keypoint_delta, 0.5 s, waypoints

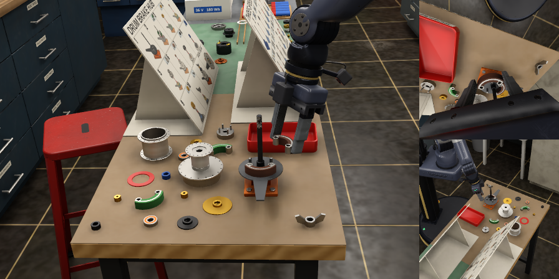R 114 493 874, -24 96 -12, 48 1 -88, 59. Camera 573, -3 48 88, 100 7 0

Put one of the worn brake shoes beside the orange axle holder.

R534540486537501536450500537
